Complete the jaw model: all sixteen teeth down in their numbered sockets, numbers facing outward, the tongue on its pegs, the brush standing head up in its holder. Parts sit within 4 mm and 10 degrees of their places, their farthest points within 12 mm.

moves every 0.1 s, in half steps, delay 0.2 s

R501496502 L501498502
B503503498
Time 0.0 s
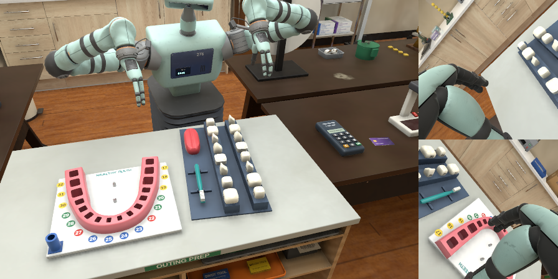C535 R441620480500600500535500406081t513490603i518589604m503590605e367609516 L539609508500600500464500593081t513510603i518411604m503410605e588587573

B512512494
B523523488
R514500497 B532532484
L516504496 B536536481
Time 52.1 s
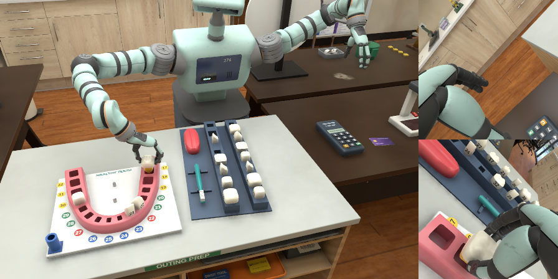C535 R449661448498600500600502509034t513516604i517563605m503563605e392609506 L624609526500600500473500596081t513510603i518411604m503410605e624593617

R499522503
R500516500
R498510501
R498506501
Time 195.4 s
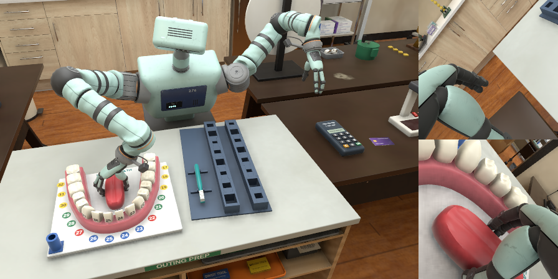C535 R425674428499600502404500473054t513505604i518571605m503572605e390605474 L586627515500600501473499596081t513510603i518411604m503410605e571600609

R499424504500504500500t500496500m500504500
R502434506498510501500t500505500i499497500m500496500
R507458508496524501500t500511500i499490500m500489500
R509482514494542500500t500513500i499488500m500488500
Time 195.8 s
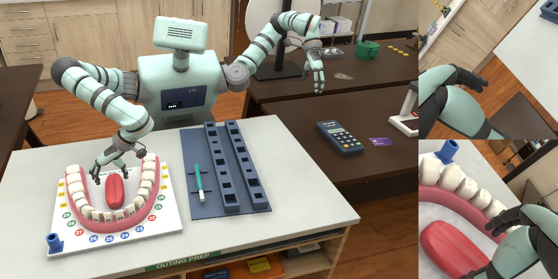C535 R425660429500600502403500474068t513499604i518579605m503579605e390598478 L586626515500600500473500596081t513510603i518411604m503410605e571600609

R516496520491556499500t500512500i500489500m500488500
R522498524490566502500t500504500i500499500m500499500
R525498527491572503500t500511499i500494499m500497499
R529498528491574503500t500502500i500496500m500497500
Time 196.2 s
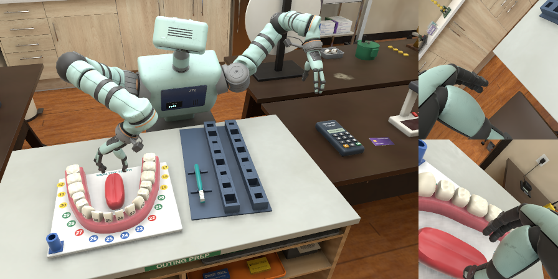C535 R428655431500600497400500504044t513511604i517567605m503567605e396596478 L586627515500600500473499596081t513510603i518411604m503410605e571600609

R534498528491574503500i500498500m500499500
R536498527491572505500t501509499i500493499m500495500
R537498527494572507500t500500501i500499500m500499500e533518486
R541498525495572508500t500506499i500495499m500498500e534518488
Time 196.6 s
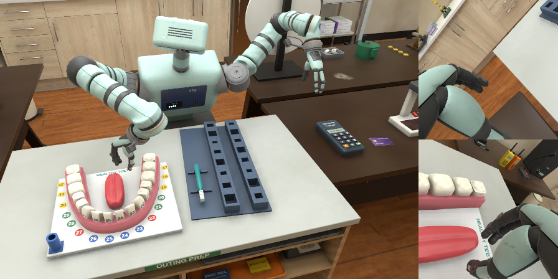C535 R435655437493599491418499557035t513516604i518563605m503564605e404598475 L587627515500600500473500596081t513510603i518411604m503410605e571600609

R545500524495572508500t499496500i500503500m500501500e536516487
R547498523495572510500
R551498522497574510500i500503501
R554500519499574509500
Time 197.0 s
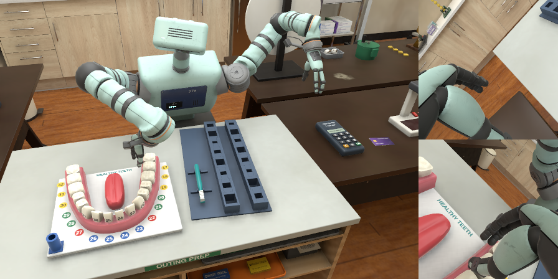C535 R444655442482598493461499592028t513520604i517559605m503562605e410601472 L587627515500600500473500596081t513510603i518411604m503410605e571600609

R554500514500572511500
R557500511502572510500
R561500510503574508500
R562500505503574508500
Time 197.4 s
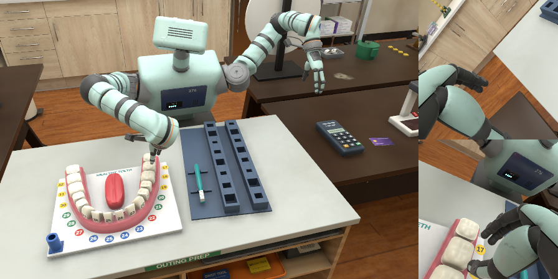C535 R456655446472596505516500599033t512517604i517562606m503563605e412610467 L587627515500600500473500596081t513510603i518411604m503410605e571600609

R564498500505574507500
R564500496507574506500
R565502491508574504500
R562506488508572504500
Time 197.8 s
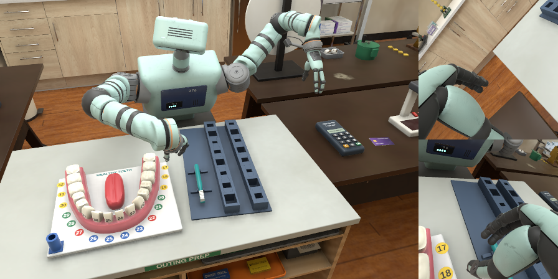C535 R471655448473593524567500575033t512517604i517562606m503563605e413619464 L587627515500600500473500596081t513510603i518411604m503410605e571600609

R552522485505562502500
R539538486504548501500
R524534491502530499500
R511522494499516498500
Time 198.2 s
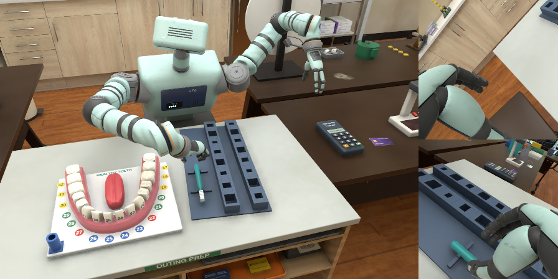C535 R485657446486590541595501531033t512517604i517562606m503563605e412625463 L587627515500600500473500596081t513510603i518411604m503410605e571600609

R502510499
hold
hold
hold
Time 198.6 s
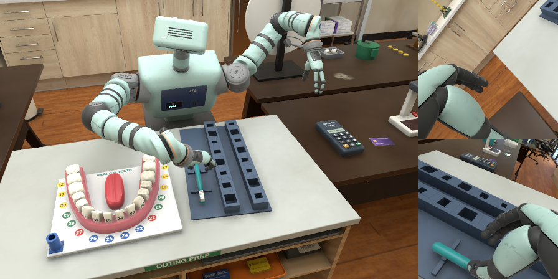C535 R489663444492589544599501516033t512517604i517562606m503563605e411628462 L587627515500600500473500596081t513510603i518411604m503410605e571600609

R497508499504498501500
R497522497509496501500t500502501i500496500m500498501
R497534497509496501500t500505501i500494500m500496501
R495538498506498500500t500505500i500494500m500495500
